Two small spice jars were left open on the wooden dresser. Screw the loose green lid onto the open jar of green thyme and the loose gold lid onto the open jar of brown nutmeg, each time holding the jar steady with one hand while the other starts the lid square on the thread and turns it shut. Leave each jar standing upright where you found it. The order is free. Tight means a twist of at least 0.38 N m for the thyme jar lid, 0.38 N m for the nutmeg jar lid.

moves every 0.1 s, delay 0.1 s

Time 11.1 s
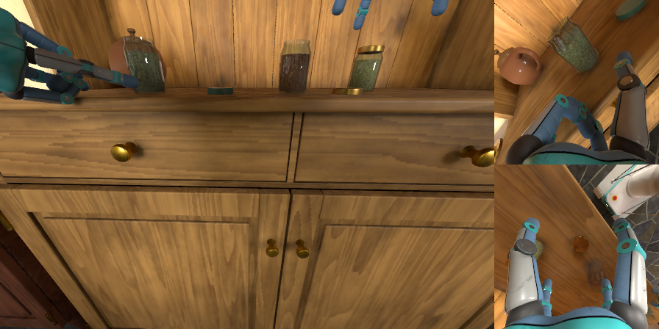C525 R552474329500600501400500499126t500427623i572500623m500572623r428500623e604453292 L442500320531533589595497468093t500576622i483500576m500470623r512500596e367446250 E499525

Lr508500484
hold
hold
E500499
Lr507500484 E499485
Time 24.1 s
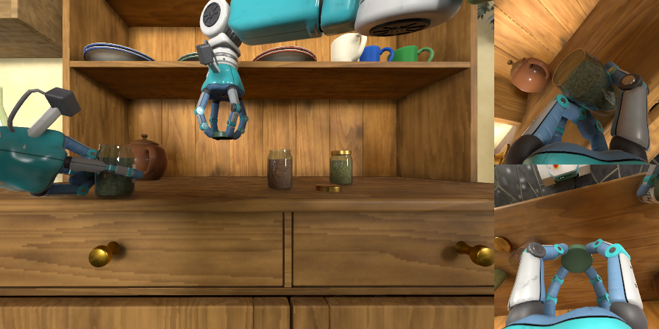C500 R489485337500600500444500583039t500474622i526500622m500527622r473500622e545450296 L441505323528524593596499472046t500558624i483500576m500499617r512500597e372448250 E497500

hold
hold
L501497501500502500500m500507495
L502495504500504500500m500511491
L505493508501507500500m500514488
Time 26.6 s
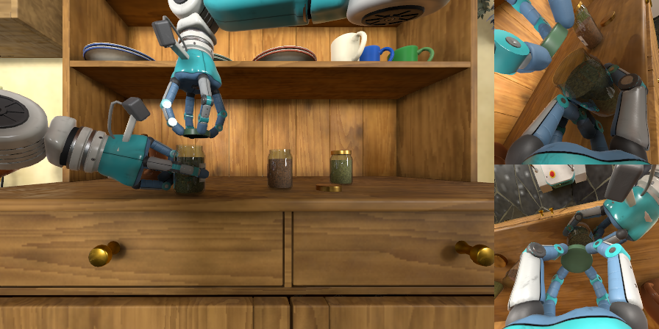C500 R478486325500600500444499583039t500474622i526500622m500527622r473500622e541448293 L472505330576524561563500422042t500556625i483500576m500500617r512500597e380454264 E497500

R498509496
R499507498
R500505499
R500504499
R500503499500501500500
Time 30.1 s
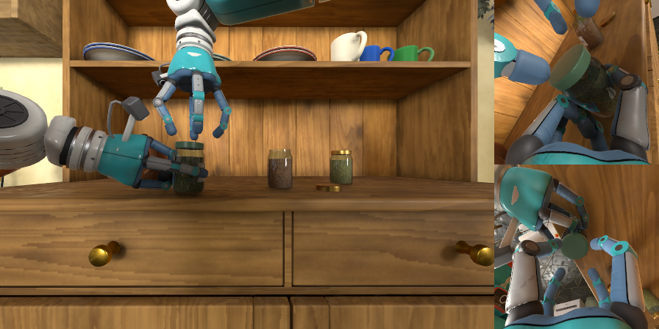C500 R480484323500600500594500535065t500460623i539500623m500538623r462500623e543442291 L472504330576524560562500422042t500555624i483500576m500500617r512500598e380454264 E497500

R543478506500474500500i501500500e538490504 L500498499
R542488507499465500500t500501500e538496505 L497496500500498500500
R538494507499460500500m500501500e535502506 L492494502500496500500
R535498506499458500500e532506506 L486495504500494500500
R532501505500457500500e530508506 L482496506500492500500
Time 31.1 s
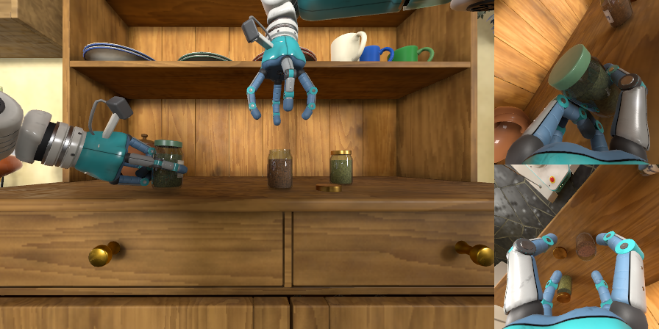C500 R519477330500600500490500600077t500455623i545500623m500545623r456500623e578443295 L458503335561524576578500437042t500555624i483500576m500500617r512500598e378449258 E497500

R534516505500459500500 L480501506500490500500
R533524505500464501500 L485502504500493500500
R531531504500472500500 L491502502500495500500
R524534503500484500500 L496501501
R515532501e517513498
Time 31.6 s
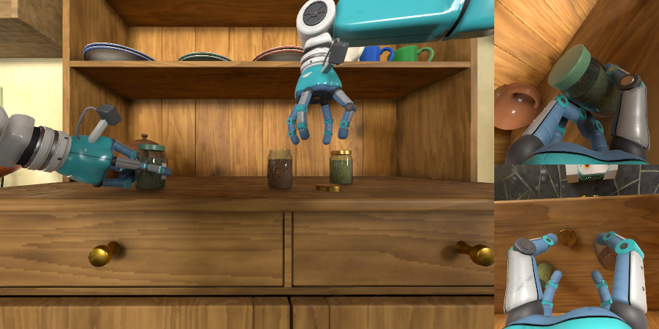C500 R536489334500600500429500571077t500455623i545500623m500545623r456500623e595453296 L448504339548524584587500450042t500555624i483500576m500500617r512500598e378448257 E497500

R508526500 L499499499
R503518499
R501509499
R500502499500500500500
hold
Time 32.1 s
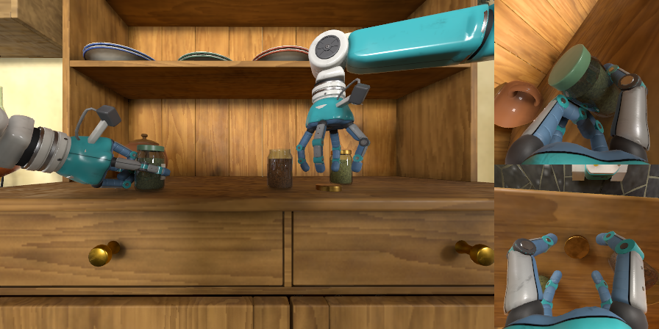C500 R541501334500600500426500567077t500455623i545500623m500545623r456500623e600459295 L448504339548524585587500451042t500555624i483500576m500500617r512500598e377448257 E497500

hold
hold
Lt500483501m500491506r501500500
Lt500505502m500490502
Lt500500502m500491500
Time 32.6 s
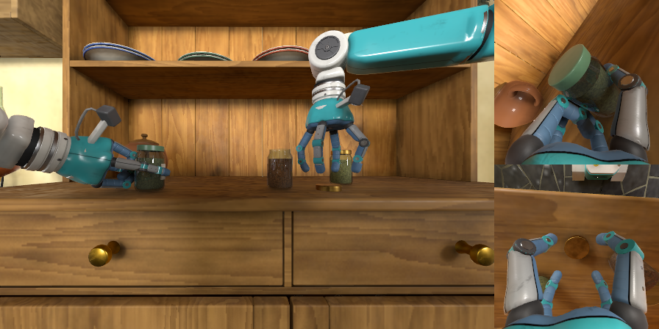C500 R541501334500600500426500567077t500455623i545500623m500545623r456500623e600459295 L448504339548524585587500451043t500555625i483500576m500499617r511500598e377448257 E497500

Lt500498502m500491500r500500499
Lt500498502m500489502
Lt500500501m500486503
Lt500502501m500486503
Lt500505500m500485503
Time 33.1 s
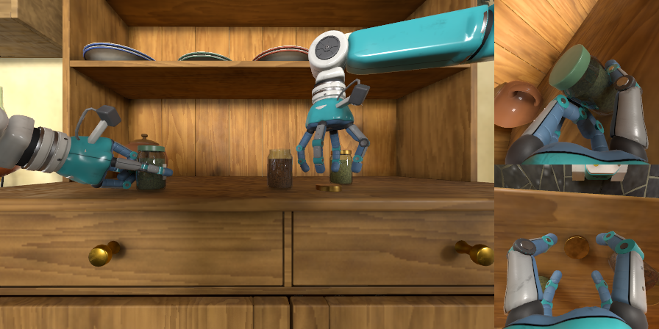C500 R541501334500600500426500567077t500455623i545500623m500545623r456500623e600459295 L448504339548524584587500451064t500562626i482500576m500485620r511500599e377448257 E497500

Lt500508499
Lt500513495m500493501r501500499
Lt500516492m500497500
Lt500507496
hold
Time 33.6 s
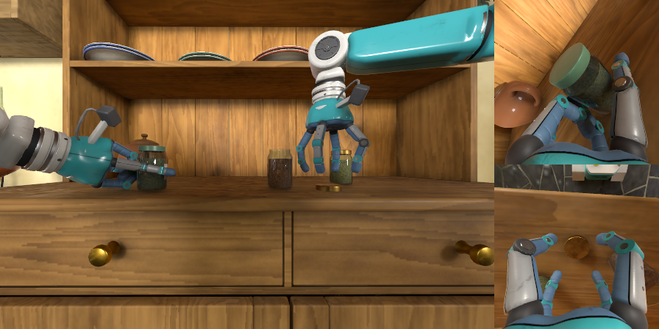C500 R541501334500600500426500567077t500455623i545500623m500545623r456500623e600459295 L448504339548524584587500451093t500576623i482500577m500470623r510500599e377448257 E497500

hold
L498499499
L496498496m500500501
L495498493
L495497490
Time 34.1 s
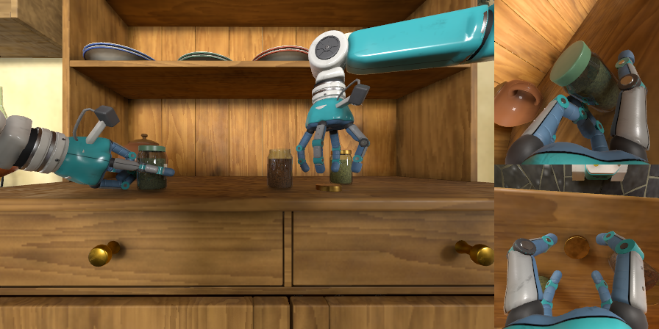C500 R541501334500600500426500567077t500455623i545500623m500545623r456500623e600459295 L447505338548524585587500451095t500578621i482500577m500470623r510500599e377448256 E497500

L494497488
L494497489
L495497492
L498498495
hold
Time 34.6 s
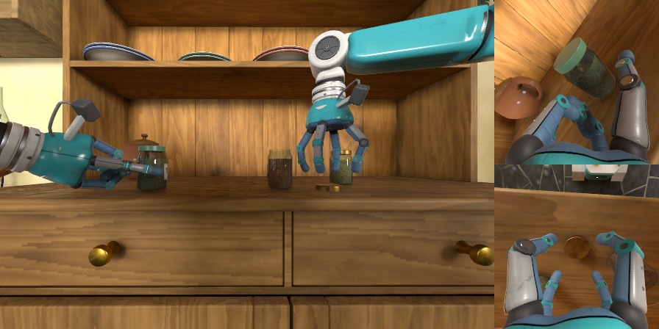C500 R541501334500600500426500567077t500455623i545500623m500545623r456500623e600459296 L444504334548524585587500451095t500578621i482500577m500470623r510500599e373448251 E497500

L500498499
hold
hold
hold
L499495497
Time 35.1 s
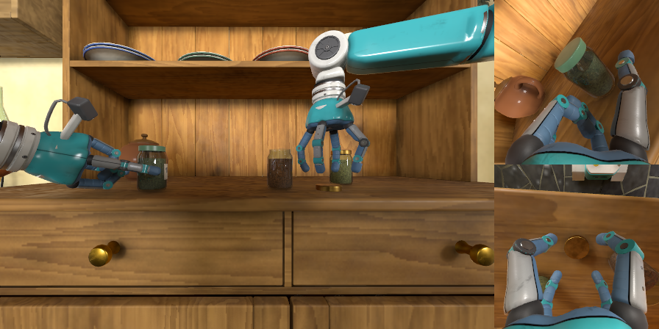C500 R541501334500600500426500567077t500455623i545500623m500545623r456500623e600459295 L444504333548524585587500451095t500578621i482500577m500470623r510500599e373448251 E497500

L497490494
L495479491
L494468489
L495458490
L497452492
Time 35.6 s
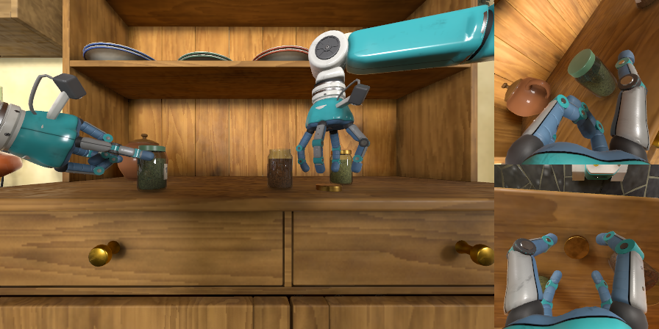C500 R541501334500600500426500567077t500455623i545500623m500545623r456500623e600459295 L442496330548524585587500451095t500578621i482500577m500470623r510500599e370446243 E497500

L498453495
L499460497
L500471498
L500483499e502495493
L500491500
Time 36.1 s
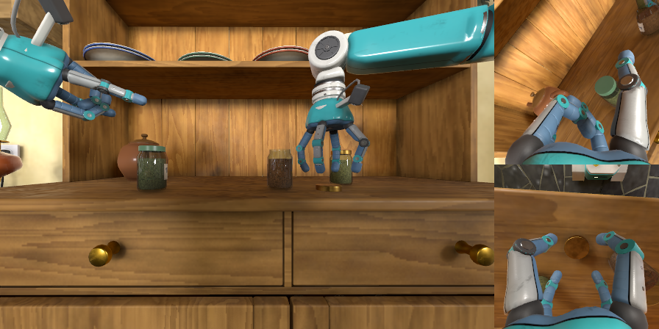C500 R541501334500600500426500567077t500455623i545500623m500545623r456500623e600459296 L440474328548524585587499451095t500578621i482500577m500470623r510500599e370438230 E497500

hold
hold
hold
hold
hold
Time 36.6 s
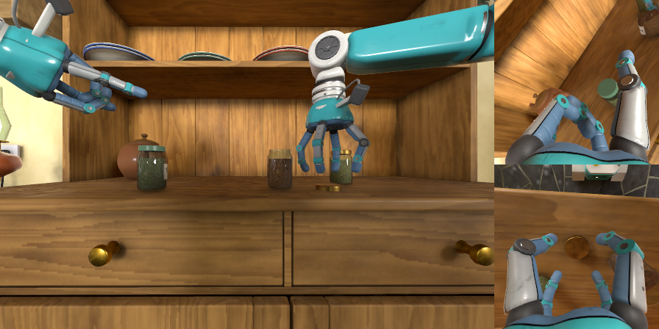C500 R541501334500600500426500567077t500455623i545500623m500545623r456500623e600459296 L440472328548524585587500451095t500578621i482500577m500470623r510500599e371437230 E497500

L499497499
L497496499501500500500
L495494499502499500500
L494492499502499500500
L494491499503499500500
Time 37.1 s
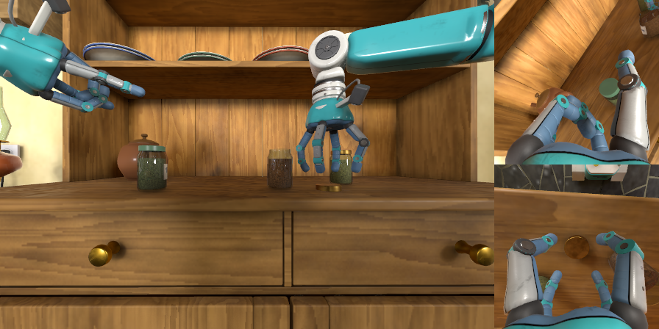C500 R541501334500600500426500567077t500455623i545500623m500545623r456500623e600459295 L439471328547523585588500452095t500578621i482500577m500470623r510500599e370438229 E497500

L492490499503499499500
L491489498503498499500
L490488498504498499500
L490487498504498499500
L489487498504498499500
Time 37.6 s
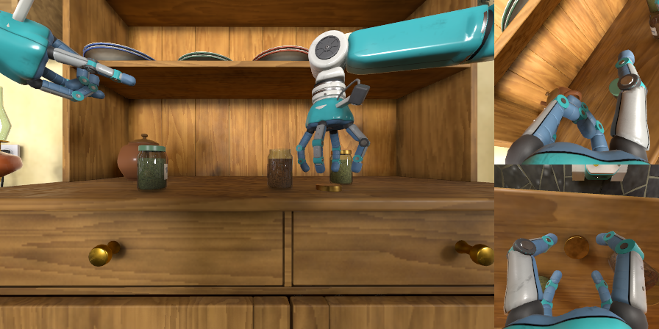C500 R541501334500600500426500567077t500455623i545500623m500545623r456500623e600459296 L435466327545517588589502454095t500578621i482500577m500470623r510500599e367440225 E497500

L489486498504498499500e496504491
L490485498504499498500e495505491
L490485497505499498500
L491486497505499498500
L492486497505499497500
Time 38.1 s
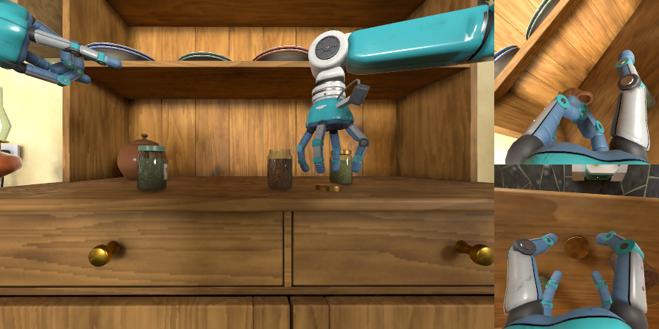C500 R541501334500600500426500567077t500455623i545500623m500545623r456500623e600459296 L429459327543509590590503457095t500578621i482500577m500470623r510500599e364444220 E497500

L494486497505500497500
L496487497505501497500
L498487498504501497500e492514501
L500488498504502498500e492514503
L502488498505503498500e493513504
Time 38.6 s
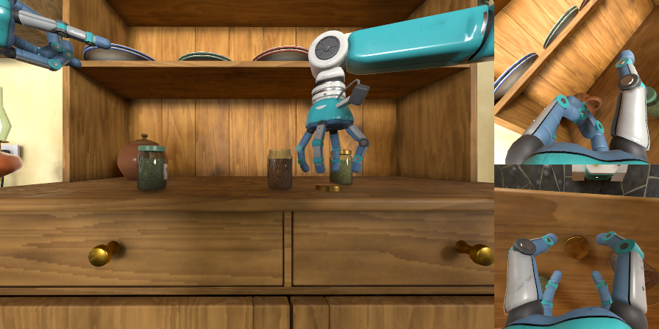C500 R541501334500600500426500567077t500455623i545500623m500545623r456500623e600459296 L426452326544499590590501456095t500578621i482500577m500470623r510500599e360450219 E497500

L505488497505503498500e494512506
L509489497504504498500e495511509
L512489498504504498500e496510511
L514489498504505499500e497509511
L515490498503505500500e498506513
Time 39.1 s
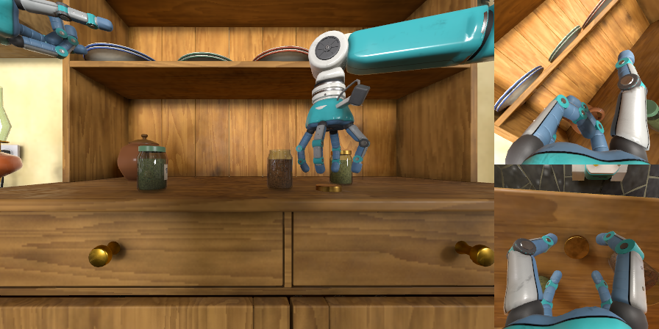C500 R541502334500600500426500567077t500455623i545500623m500545623r456500623e600459296 L429446325549490586587502451095t500578621i482500577m500470623r510500599e357456223 E497500

L518489496504506500500e500503514
L521490495504506501500e500502514
L522490495503506502500e501501515
L524492497502506501500e502498517
L531501505497507497500e506498531
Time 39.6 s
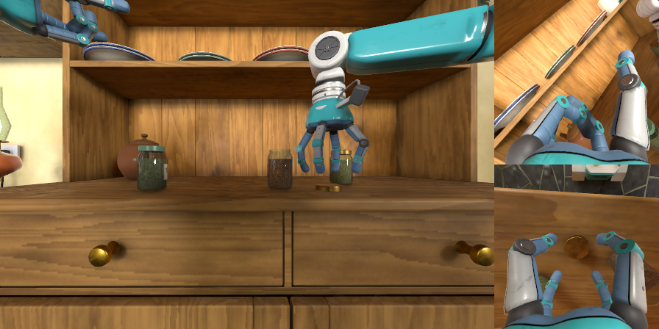C500 R541502334500600500426500567077t500455623i545500623m500545623r456500623e600459295 L440442323558485580581506442095t500578621i482500577m500470623r510500599e357458230 E497500

L541511513491508494500e511496544
L547517516488507495500e517491548
L550519512489506498500e521488546
L549521507489505500500e525485541
L546522504490504502500e529482536
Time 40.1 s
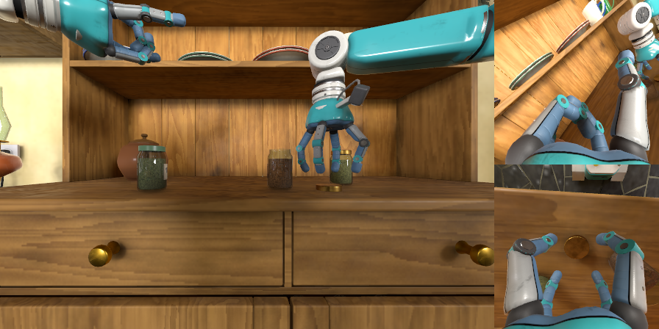C500 R541501334500600500426500567077t500455623i545500623m500545623r456500623e600459295 L462449329568492573573492432095t500578621i482500577m500470623r510500599e364454252 E497500

L544522502492503504500e530480531
L539522501493502506500e531478525
L534522499494501507500e532478521
L529520498496500508500e531479516
L525519498497499508500e530479512
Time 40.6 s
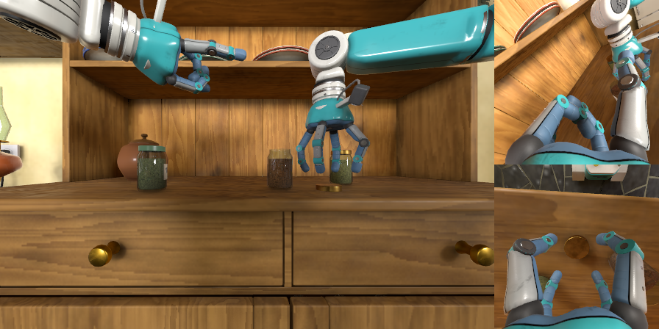C500 R541501334500600500426500567077t500455623i545500623m500545623r456500623e600459295 L487463331571511569570488430095t500578621i482500577m500470623r510500599e384441270 E497500

L520517499498499507500e528481509
L515514500499499507500e525482506
L512512499500498507500e523484504
L509510499500498506500e520487502
L506508500500499504500e516490501
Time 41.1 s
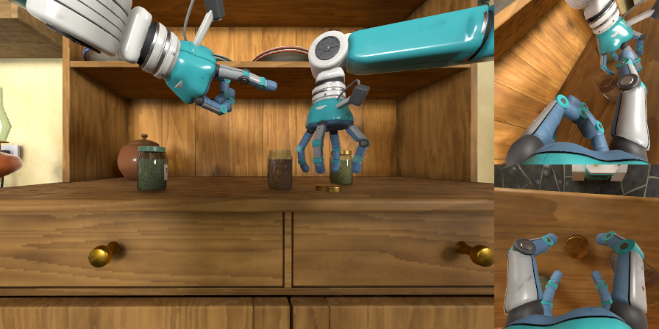C500 R541502334500600500426500567077t500455623i545500623m500545623r456500623e600459295 L496472331567521571573495432095t500578621i482500577m500470623r510500599e396433273 E497500

L504505500501499503500e513492500
L503503500501499503500
L502501500
hold
hold
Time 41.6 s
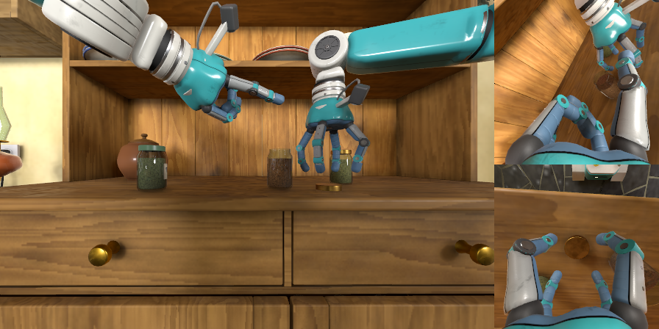C500 R541501334500600500426500567077t500455623i545500623m500545623r456500623e600459295 L498475331565524572574500433095t500578621i482500577m500470623r510500599e402429273 E497500

L500509498
L500521498
L500532499
L500538499
L500538498
